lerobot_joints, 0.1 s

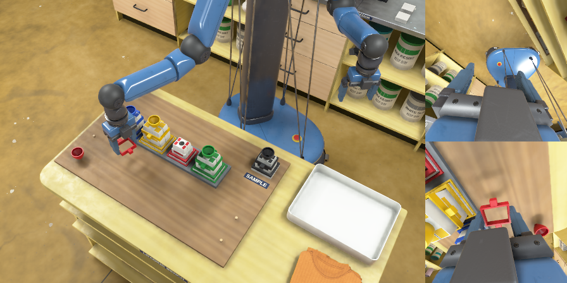R joints 64 20 79 2 -97 -91, 300 -643 76, 4 -1 -100, 46 -89 2, 57. L joints -10 -15 124 0 -109 -1, 330 172 107, 0 0 -100, -19 -98 0, 94. Torso joints 668. Base. Camera 1173 -580 1188, -58 16 -80, 27 96 0
{"right_j1.pos": 63.5, "right_j2.pos": 19.5, "right_j3.pos": 78.7, "right_j4.pos": 1.7, "right_j5.pos": -96.9, "right_j6.pos": -90.5, "right_grip.pos": 60, "left_j1.pos": -10.1, "left_j2.pos": -15.1, "left_j3.pos": 124.3, "left_j4.pos": -0.2, "left_j5.pos": -109.1, "left_j6.pos": -1.0, "left_grip.pos": 100, "t1.pos": 667.6, "forward.pos": 0.0, "left.pos": 0.0, "turn_left.pos": 0.0}

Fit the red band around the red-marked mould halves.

{"right_j1.pos": 59.6, "right_j2.pos": 17.4, "right_j3.pos": 84.6, "right_j4.pos": 3.0, "right_j5.pos": -100.0, "right_j6.pos": -72.7, "right_grip.pos": 56, "left_j1.pos": -10.1, "left_j2.pos": -15.2, "left_j3.pos": 124.4, "left_j4.pos": -0.1, "left_j5.pos": -109.0, "left_j6.pos": -1.0, "left_grip.pos": 100, "t1.pos": 667.6, "forward.pos": 0.0, "left.pos": 0.0, "turn_left.pos": 0.0}
